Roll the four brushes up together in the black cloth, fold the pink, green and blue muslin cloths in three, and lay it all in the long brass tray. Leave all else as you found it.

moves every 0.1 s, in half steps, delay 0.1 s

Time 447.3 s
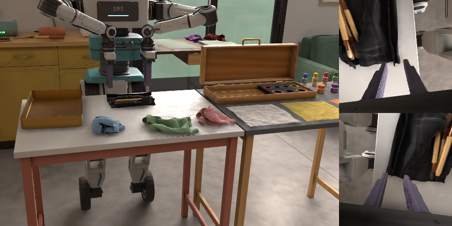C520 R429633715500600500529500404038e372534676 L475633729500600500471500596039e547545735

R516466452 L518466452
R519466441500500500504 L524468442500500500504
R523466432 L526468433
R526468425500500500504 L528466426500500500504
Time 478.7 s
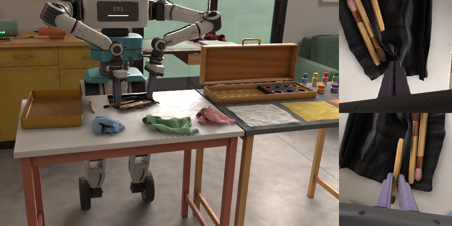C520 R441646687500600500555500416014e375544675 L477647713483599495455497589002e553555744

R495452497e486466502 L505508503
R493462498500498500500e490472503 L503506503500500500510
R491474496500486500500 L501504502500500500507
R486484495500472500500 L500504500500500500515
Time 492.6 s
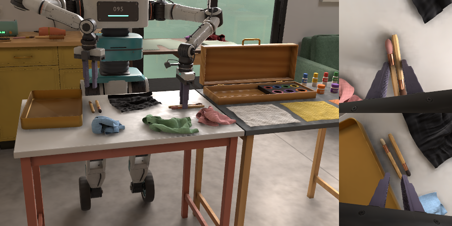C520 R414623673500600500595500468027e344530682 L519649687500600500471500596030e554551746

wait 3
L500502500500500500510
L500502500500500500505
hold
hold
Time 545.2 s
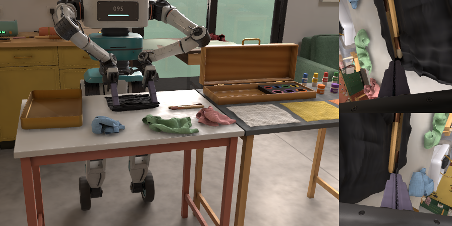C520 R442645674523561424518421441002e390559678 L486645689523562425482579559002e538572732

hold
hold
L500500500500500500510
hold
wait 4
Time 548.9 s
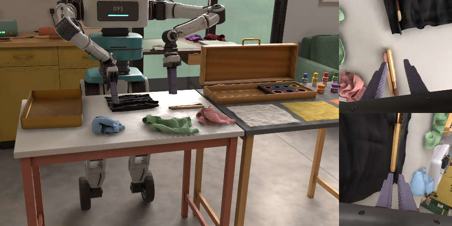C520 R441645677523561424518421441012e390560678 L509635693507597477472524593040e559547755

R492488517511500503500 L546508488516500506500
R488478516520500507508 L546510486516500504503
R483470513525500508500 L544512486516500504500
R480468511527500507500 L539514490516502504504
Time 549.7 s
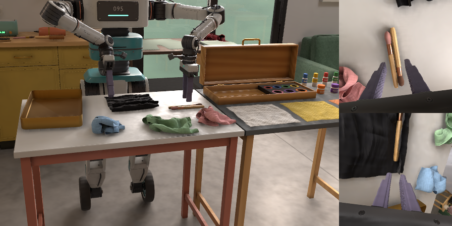C520 R434634682515584447524445420020e374541675 L523641689499600500473500596044e557549751

R473476501522500506500 L500522500
R471480499520500507504 L500528500
R470480498520500507500 L502528499
R468480496522500506500 L500526500
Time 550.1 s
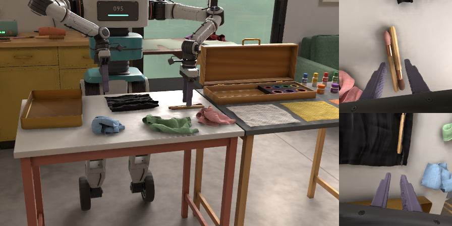C520 R428629682511592462527460412024e361532677 L523646689500600500472500596044e557550750

R465480495522500506500 L498520501
R463482493520500507500 L500512500
R463484491520500507500
R464486491520500507503
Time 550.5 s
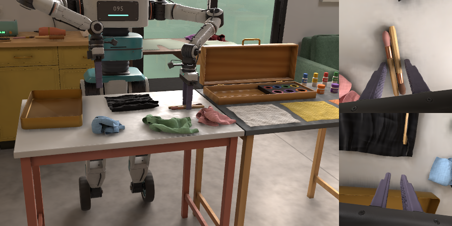C520 R420625681507597478528477407024e348528681 L523649689500600500473500596044e556552749

R478492494514500505500
R491498498
hold
hold
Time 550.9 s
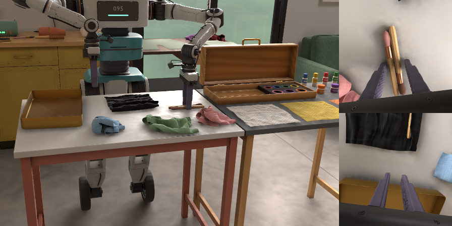C520 R417624680505599484528483406027e345528682 L523649689500600500473500596044e556552750

L500500500
hold
hold
hold
L500500500500500500496
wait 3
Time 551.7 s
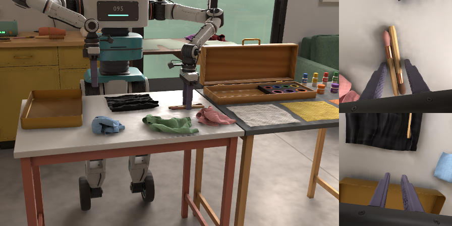C520 R417624680505599484529483406027e345528682 L523649689500600500473500596040e556552750

L500500500500500500496
hold
L500500500500500500496
hold
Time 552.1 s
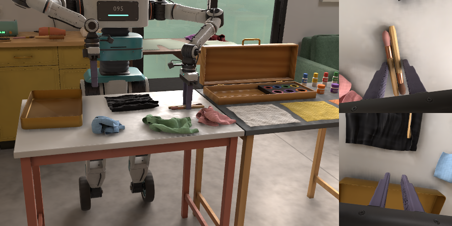C520 R417624680505599484529483406027e345528682 L523649689500600500473500596032e556552750

L500500500500500500496
hold
hold
hold
L500500500500500500496
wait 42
L498484501
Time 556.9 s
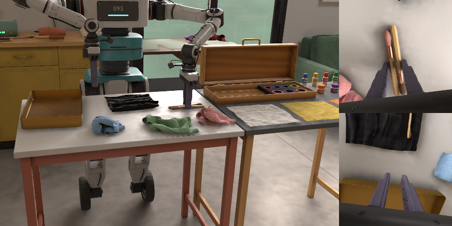C520 R417624680505599484528483406027e345528682 L523649689500600500473500596030e556552750

L496470499
L491466496
L486470495
L478476494
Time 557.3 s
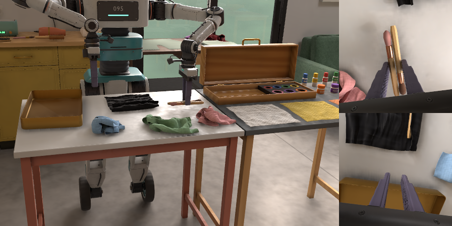C520 R417624680505599484528483406027e345528682 L522643688500600500473500596030e557549750

L468482490
L453484486e483488467
L440486485500498500500
L433488483
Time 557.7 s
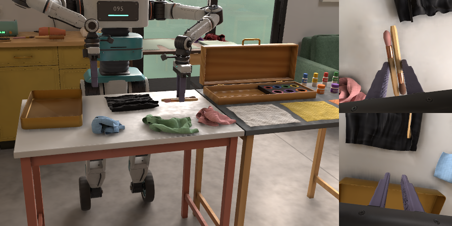C520 R417624680505599484528483406027e345528682 L510639685500600500472500596030e553547744

L428490480
L428492480
L433494483
L438500483500498500500e464498458
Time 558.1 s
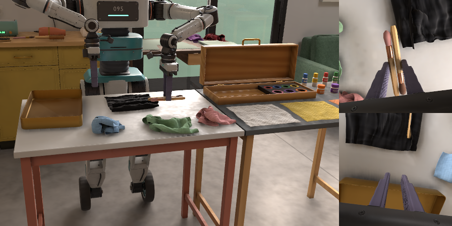C520 R417624680505599484528483406027e345528682 L494637681500600500471500596030e546548734

L438504483
L436506484
L434508486
L436508486501498502500
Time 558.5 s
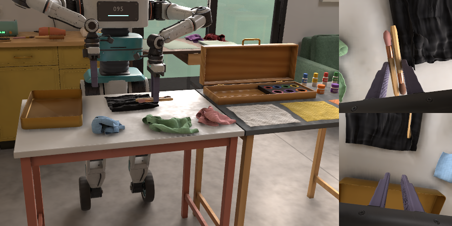C520 R417624680505599484529483406027e345528682 L480639678500600500471500596030e536549725

L438510485
L445510488
L454508490498498501500e465502478
L467506492
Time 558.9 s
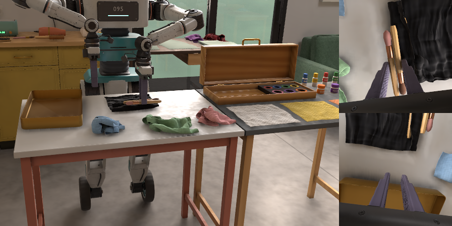C520 R417624680505599484529483406027e345528682 L470641676500600500469500595030e527551719

L480504495
L491504498
hold
hold
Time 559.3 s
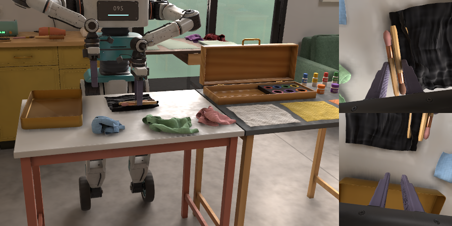C520 R417624680505599484529483406027e345528682 L467641675500600500469500595030e525552718

hold
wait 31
L497504505500498500500
L496508509500496500500
L497510511500494500500
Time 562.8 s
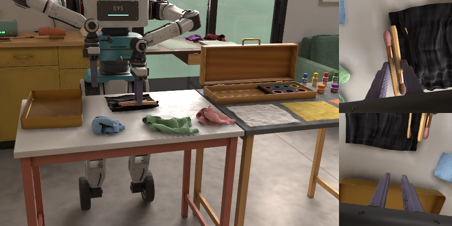C520 R417624680505599484528483406027e345528682 L467643676500600500467500594030e525552718

L497508511
L495504514500498500500
L495502514
L495502514
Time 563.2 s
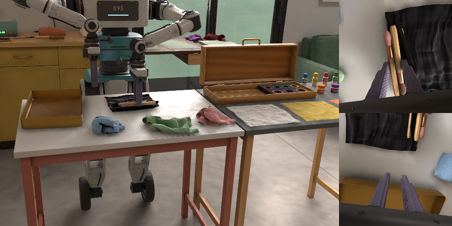C520 R417624680505599484528483406027e345528682 L466644679500600500465500594030e526553718

L495500512
L497500511
L498502509
L498502507
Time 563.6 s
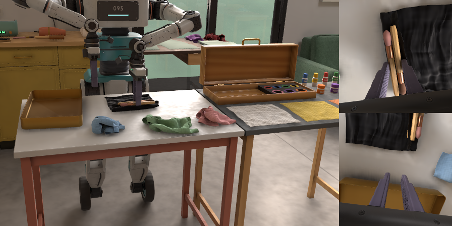C520 R417624680505599484528483406027e345528682 L465644681500600500465500594030e526553718

L498504507
hold
L501502502
hold
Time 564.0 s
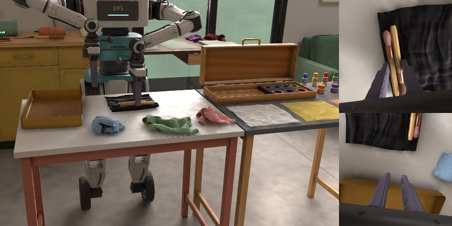C520 R417624680505599484528483406027e345528682 L465645682500600500465500594030e526553718

hold
hold
L500500500
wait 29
L500502500
hold
hold
hold
hold
hold
L500500500500500500510
L500500500500500500506
hold
hold
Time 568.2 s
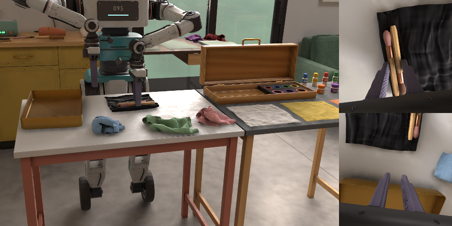C520 R417624680505599484528483406027e345528682 L465645682500600500465500594030e526553718

hold
hold
hold
hold
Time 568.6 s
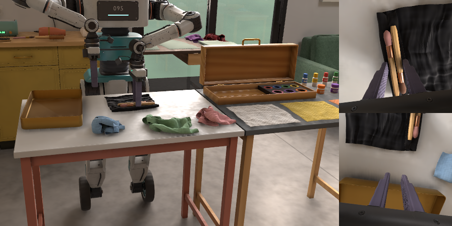C520 R417624680505599484528483406027e345528682 L465645682500600500465500594036e526553718

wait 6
R501500502 L500488500
R499502504 L500478500
R498502509 L498474501
R497504511 L499476502
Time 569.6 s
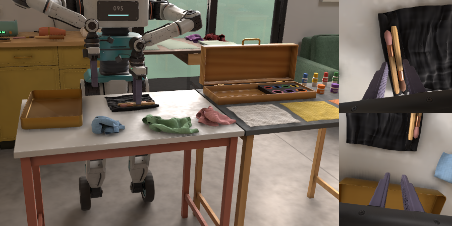C520 R417624681505599484528483406027e345528682 L465641682500600500465500594036e527552719

R495506512 L500478500
R494506516 L502482499e499480498
R497506521504500501500e506498500 L505484509502502499500e505484503
R499508527509500502500 L508484523500504500497e515490509
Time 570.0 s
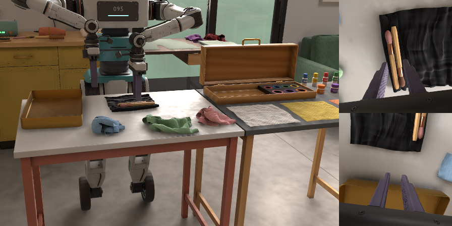C520 R416626685504599486529485405027e345528682 L465636684500600500466500594036e528548719

R503510536511500503500 L514486538500504500500
R507514544511500503500 L522488550
R510516547511500503500 L524490558500504500500
R513516548511500503500 L523492562500504500497
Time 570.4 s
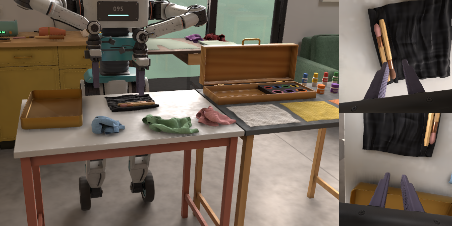C520 R417629693502600493529493404027e350530680 L469634693500600499469501595033e535546724

R512516546511500503500 L519494563502504499500
R513516540511500503500 L516496560502504499500
R514516536 L510498553
R513516534 L507502548e516492514
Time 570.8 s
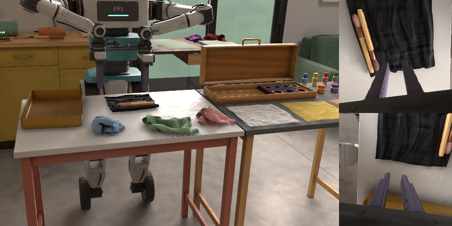C520 R420632703500600500529500404027e357533678 L473633706500600499471501596030e541545730

R513516532 L505506548
R512514530 L504508547502500499497
R514516529 L502510547
R515516527 L502512545
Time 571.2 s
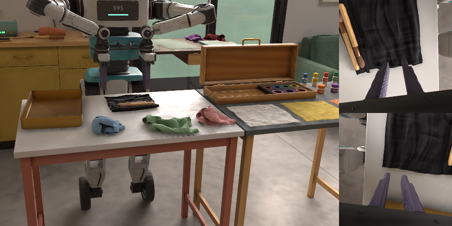C520 R423636710500600500529500404027e364535676 L474635718500600500471500596027e544546732

R515516525 L500516546
R515514525 L498520546
R517516524e539510500 L495522545
R516516521 L492520541
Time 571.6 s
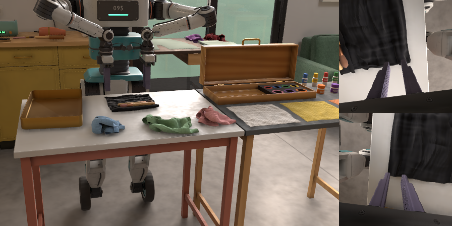C520 R426639715500600500529500404027e372539675 L473639727500600500471500596027e545549733

R511508510 L495512526
L498504509
R500500500
hold
R500502500 L499502498
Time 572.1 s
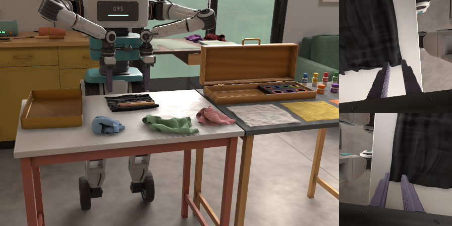C520 R428640717500600500529500404027e374539675 L473640730500600500471500596027e544551733

R499516498 L495516497e489504490
R499530496 L491532496
R499534496 L491534496
R501528496 L493528498
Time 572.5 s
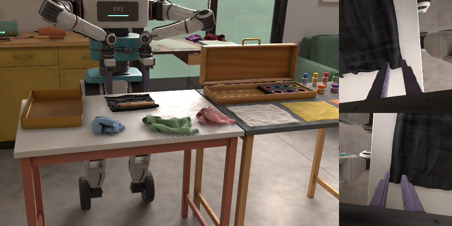C520 R428646716500600500529500404027e375543675 L471646729500600501471500596027e542554730

R500522500 L496522499
R500518500 L498518501
R500514500 L500514500
R500510500 L499510498498500501497
